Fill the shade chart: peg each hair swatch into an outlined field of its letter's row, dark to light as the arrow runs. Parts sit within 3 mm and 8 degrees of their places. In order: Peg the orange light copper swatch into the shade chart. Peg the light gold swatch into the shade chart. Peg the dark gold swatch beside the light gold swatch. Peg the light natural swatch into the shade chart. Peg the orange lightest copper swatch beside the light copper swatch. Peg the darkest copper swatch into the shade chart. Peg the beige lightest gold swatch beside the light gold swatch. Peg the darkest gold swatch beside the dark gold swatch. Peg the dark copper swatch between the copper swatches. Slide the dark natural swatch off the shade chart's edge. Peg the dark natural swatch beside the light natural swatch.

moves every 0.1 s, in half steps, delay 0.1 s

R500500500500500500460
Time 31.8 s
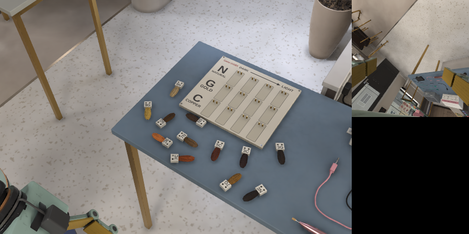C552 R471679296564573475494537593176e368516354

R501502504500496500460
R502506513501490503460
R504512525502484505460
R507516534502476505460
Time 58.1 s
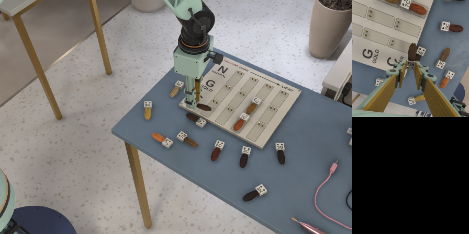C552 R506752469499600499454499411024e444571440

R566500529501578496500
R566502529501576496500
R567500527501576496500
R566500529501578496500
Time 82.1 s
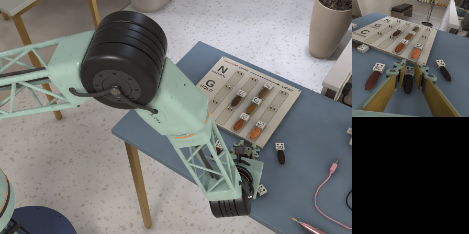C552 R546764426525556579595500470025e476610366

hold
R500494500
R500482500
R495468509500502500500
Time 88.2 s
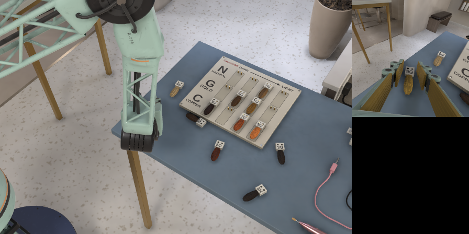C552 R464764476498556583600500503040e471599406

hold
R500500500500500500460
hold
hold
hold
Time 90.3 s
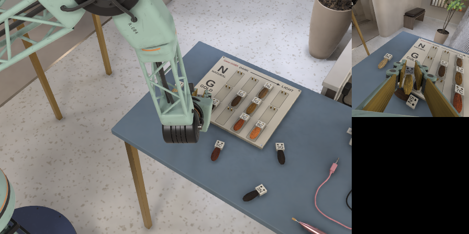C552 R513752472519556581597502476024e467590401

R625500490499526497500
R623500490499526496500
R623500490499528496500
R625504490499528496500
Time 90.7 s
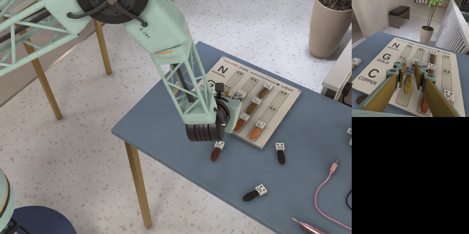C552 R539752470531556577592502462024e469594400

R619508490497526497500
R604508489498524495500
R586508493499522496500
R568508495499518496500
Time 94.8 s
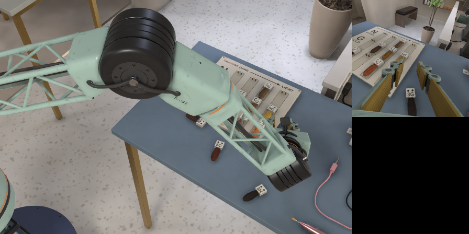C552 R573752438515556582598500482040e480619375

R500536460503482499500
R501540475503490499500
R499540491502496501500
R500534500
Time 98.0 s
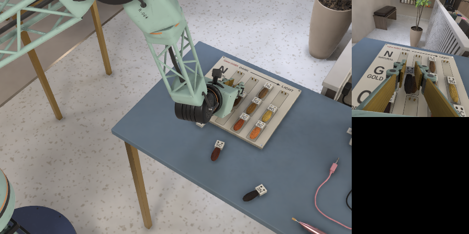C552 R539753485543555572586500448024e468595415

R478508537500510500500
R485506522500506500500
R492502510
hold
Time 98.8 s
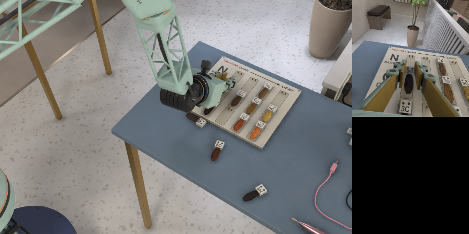C552 R535755493548555569582500443024e465594426

R500514500
R500518500
R502516501501500498500
R500512500
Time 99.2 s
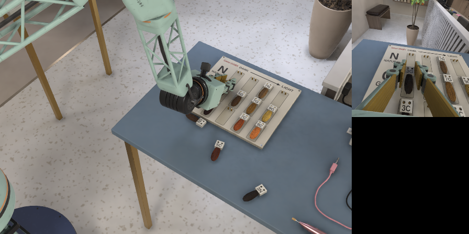C552 R535758493548555568582500442024e466596427

R500514500
R500516500
R500516500
R500512500
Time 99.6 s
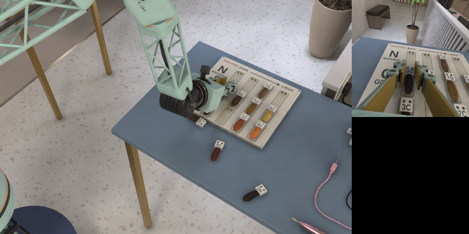C552 R535761493548555568582500442024e467599427

hold
hold
R500502500500500500515
hold
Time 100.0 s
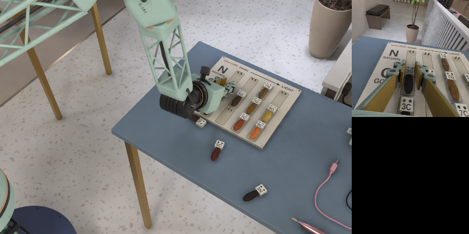C552 R535761493548554568582500442024e467600427

hold
hold
hold
R500500500
R500496500
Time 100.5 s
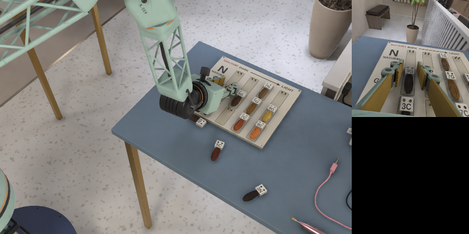C552 R535761493549554569582500442040e468601427

R500486500
R498476493
R496470477499498502500
R493470455499496502500
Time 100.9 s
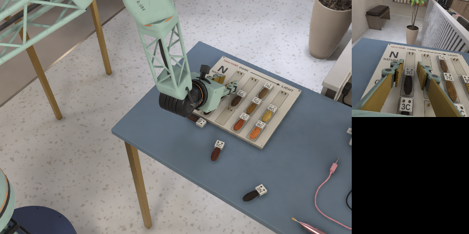C552 R534758492549554568582500442040e467598427

R491470433500492500500
R487478414500490500500
R482486398499488502500
R482490387501488503500
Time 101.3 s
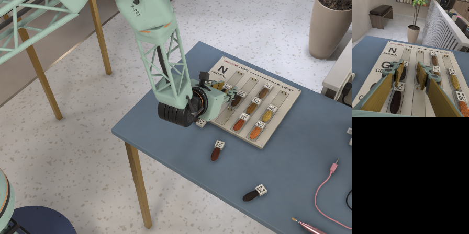C552 R532753477546555570584499446040e466592415

R481496382501488503500
R479502382499486502500
R479504382499486502500
R482508387499488502500
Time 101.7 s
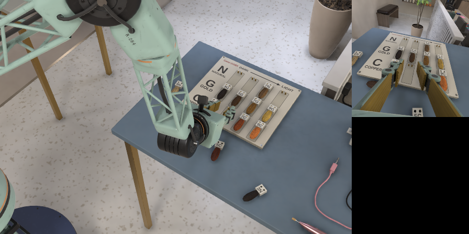C552 R528752453540555573588499453040e468590393

R484516405501490503500
R488526428499490502500
R491536448499492502500
R495538466
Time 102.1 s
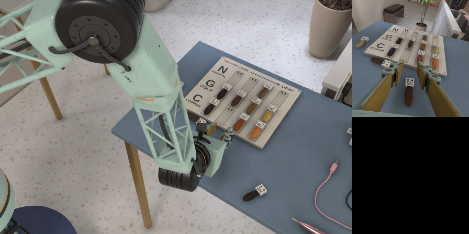C552 R525756435535556576591499459040e469593375

R497540484
R499534496
R499524502
R500514500
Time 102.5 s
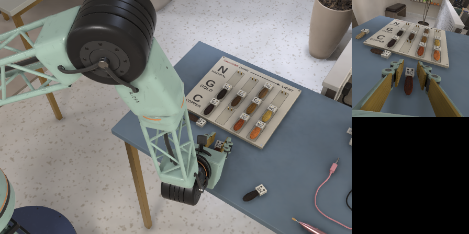C552 R524763432533556576592500460040e472600370

hold
hold
hold
hold
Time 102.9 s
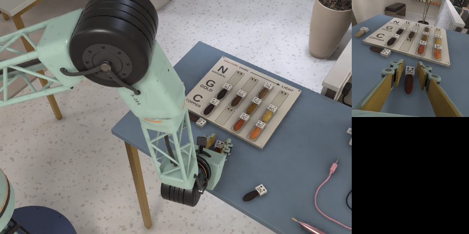C552 R524764432534556576591500460040e473601370

R500500500500500500460
hold
hold
hold
hold
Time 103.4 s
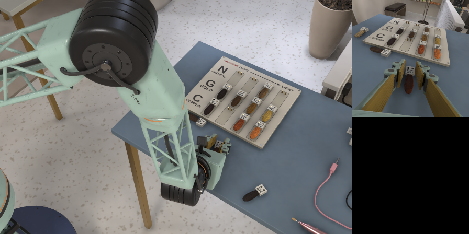C552 R524764432534556576591500460025e473601370

hold
R500494500
R500484500
R503470510
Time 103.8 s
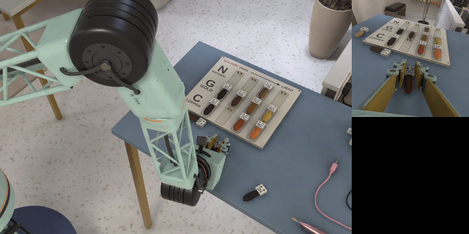C552 R524764432534556576591500460024e472601370

R509462529500504500500
R515462557500508500500
R522466580498514499500
R526476597498516499500
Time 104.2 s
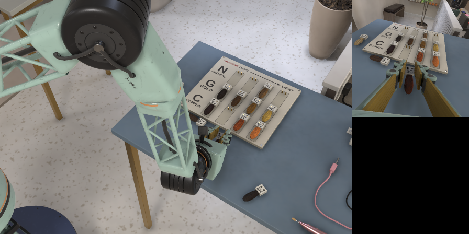C552 R526757437536556575590500457024e470595376

R530486605500518500500
R529496596501518498500
R524504579501516498500
R517506557501512498500
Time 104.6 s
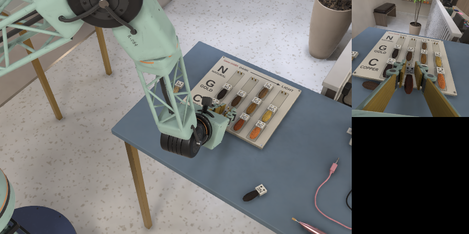C552 R532753458543557571585501448024e468591396

R510506536501508498500
R506504519
hold
R501502503500502500500
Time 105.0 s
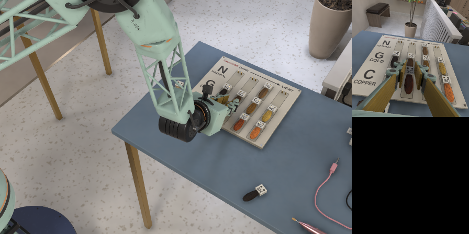C552 R534755466547556568582500443024e468592405

R500500500
hold
R500502500
R500510500
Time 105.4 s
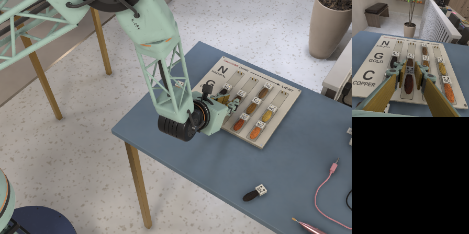C552 R535755467548556567581500442024e468592406

R500516500
R501518498
R501516498
R500516500
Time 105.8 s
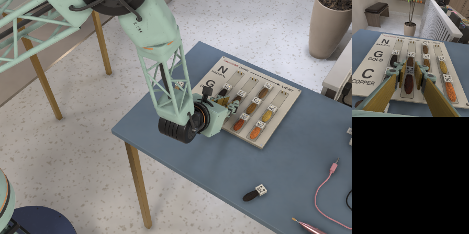C552 R535757466548556568582500442024e469595406

R500514500
R500516500
R500514500
hold
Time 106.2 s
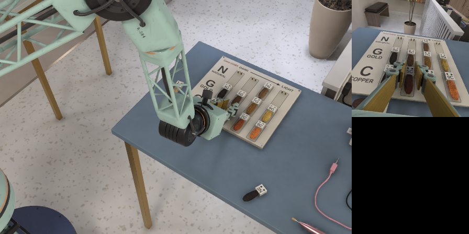C552 R535761466548556568582500442024e470598406

hold
hold
R500502500500500500515
hold
hold
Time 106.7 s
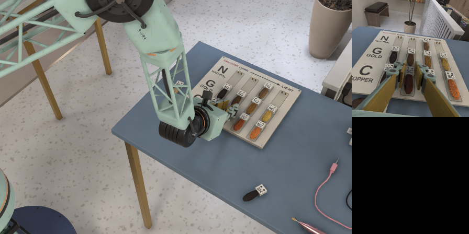C552 R535761466548556568582500442024e471598406

R500502500
R500500500
R500492500
R499482497
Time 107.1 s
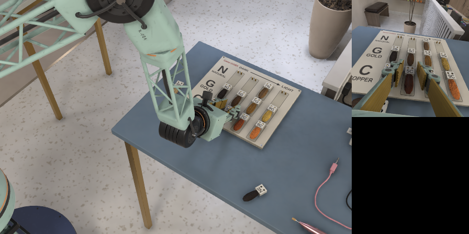C552 R535761466548556568582500442040e471599406

R502472484500502500500
R508466467500506500500
R515468442500510500500
R518474421500512500500
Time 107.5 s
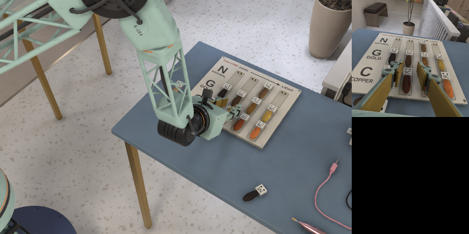C552 R535756463549556567580500440040e469594404

R523482402500514500500
R528486389501518498500
R528494383501520498500
R527498380500520500500
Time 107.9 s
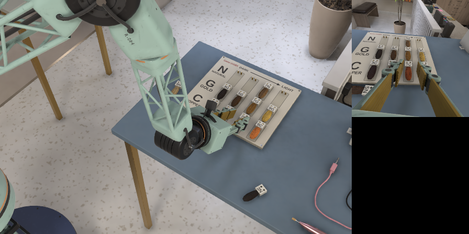C552 R540752444556556561574500432040e467590391

R527500380500522500500
R530502379500522500500
R529504381500522500500
R529506381500522500500
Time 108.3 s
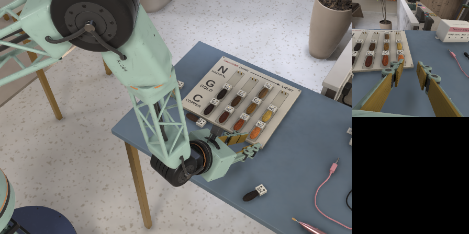C552 R546752419564555553563500423040e467590376

R524510394499520497500
R521518414499516497500
R515528437498512499500
R512536455498510499500
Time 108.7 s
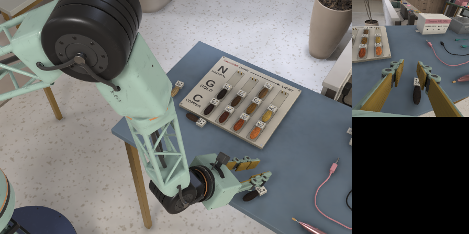C552 R551755395571554545553501415040e467594361

R506540479
R502538494
R500526500
R500520500
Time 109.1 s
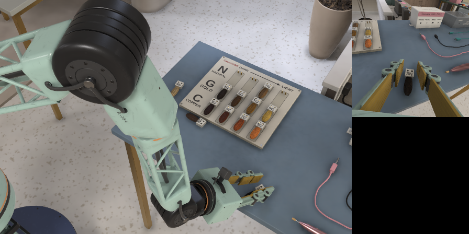C552 R552761391573554543550500414040e470599359

hold
hold
hold
hold
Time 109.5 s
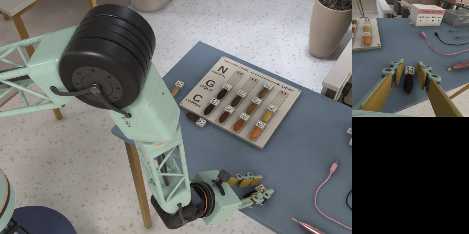C552 R552764391573554542550500413040e471602359

R500500500500502500460
hold
R499500502500500500500
hold
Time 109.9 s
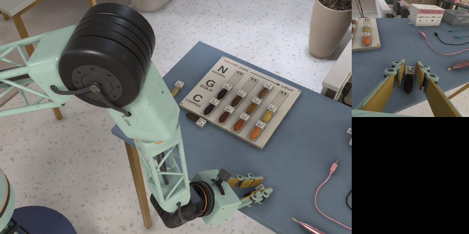C552 R552764391573554541549500413025e471602360

hold
hold
hold
R500490500
R499476502
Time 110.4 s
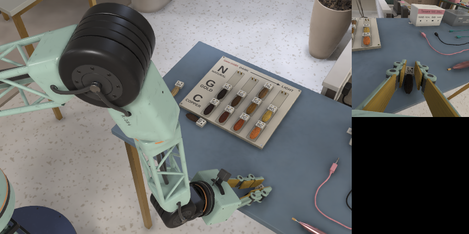C552 R552764391573554542549500413024e471602360

R498464516499498502500
R499460538499496502500
R499462568500492500500
R497466590500490500500
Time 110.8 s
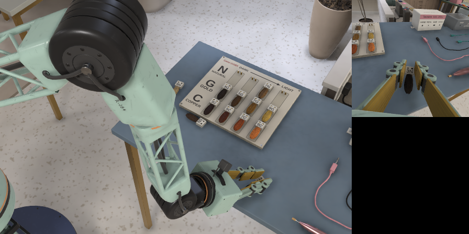C552 R552756396572554543551500414024e469596363

R495478611500488500500
R496486628500486500500
R495492637501484498500
R494496638503484499500
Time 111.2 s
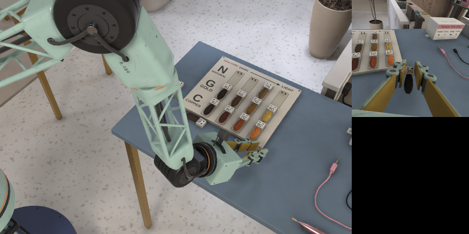C552 R551752420568555548558500419024e468591378

R493500636503484499500
R493502636502484501500
R493500636500484500500
R495500637500486500500
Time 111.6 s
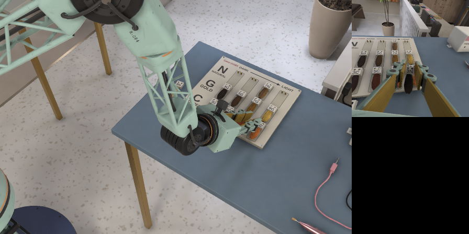C552 R550752449563555556567500425024e468591397

R495500637500486500500
R495500637500486500500
R493500636500484500500
R494502634503484499500
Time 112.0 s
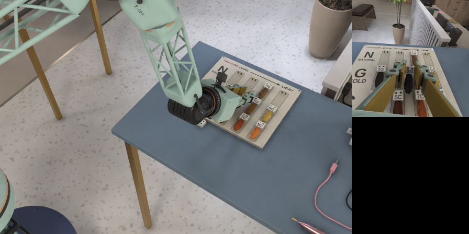C552 R549752477556555562574500433024e466593415

R494506621503486499500
R495508607503488499500
R496508586501490498500
R497508565500494500500
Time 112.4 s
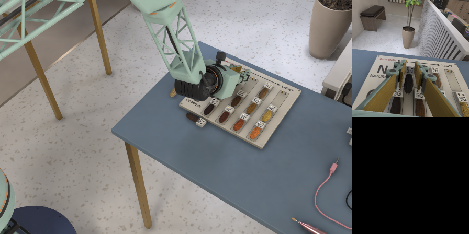C552 R547754502550555567580500440024e465597431

R497506542500496500500
R499504525
R500502511
hold
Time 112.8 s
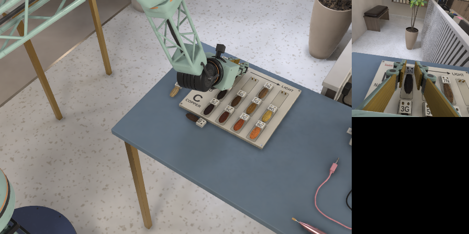C552 R547755510549555568581500442024e464599437

hold
hold
R499508497
R499514497
R499518497
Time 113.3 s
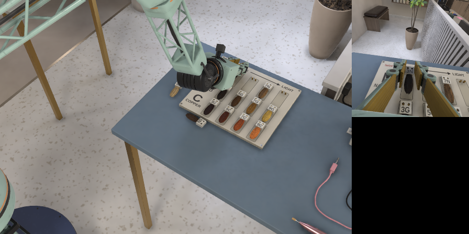C552 R547755510549555568581500442024e464600437

R500516500
R500514500
R500514500
R500514500
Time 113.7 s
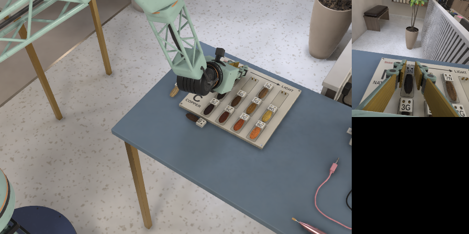C552 R547759510549555568581500442024e465603438

R500514500
R500510500
hold
R500504500
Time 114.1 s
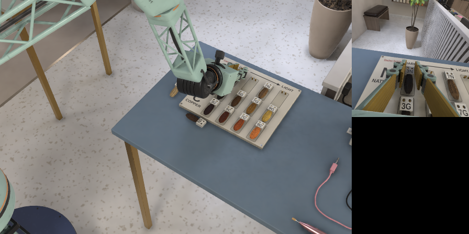C552 R547761510549554568581500442024e466605438

hold
R500504500500500500515
hold
hold
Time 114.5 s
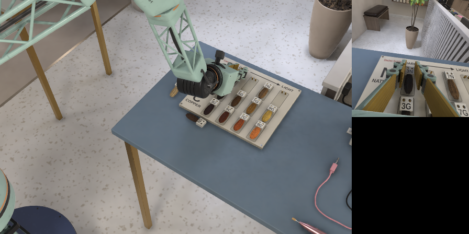C552 R547761510549554568581500442024e466605438

hold
R500498500
R500490500
R496480499
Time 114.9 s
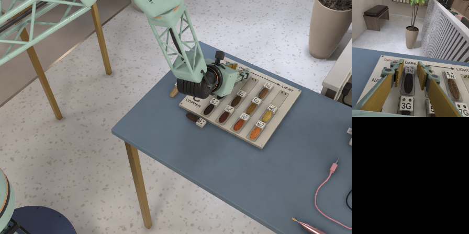C552 R547761510549555568581500442040e466605438

R481470495500498500500
R460470492
R434470489500496500500
R412476485500494500500
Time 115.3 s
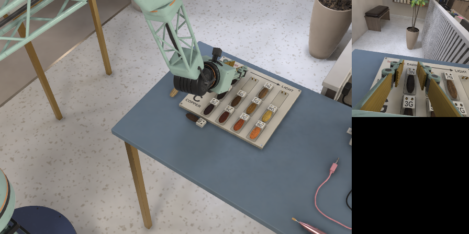C552 R543756509548554568582500442040e464599437

R390482481500494500500
R373490479501492503500
R367498479501492503500
R370506478501490503500
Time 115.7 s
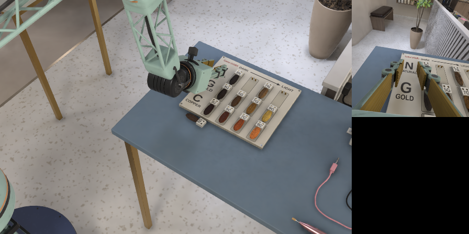C552 R522752505547554570583499445040e459591437

R385514481
R406520483501492503500
R429532489501492503500
R451540493
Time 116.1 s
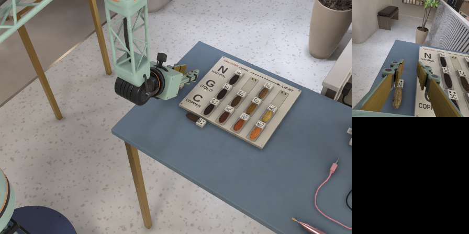C552 R498754501544555571585499448040e457590439

R474544497
R492538499
R499528497
R502518501
